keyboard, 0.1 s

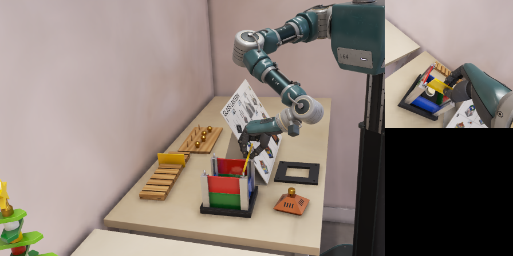R 125 532 1113, -33 93 17, -88 -37 29, 2, tips 15 37 124, 24 54 126, 6 55 126, -10 43 56, -22 42 51. Base. Camera 714, -3 36 93, 100 9 0

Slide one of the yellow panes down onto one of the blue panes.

> f2 x1
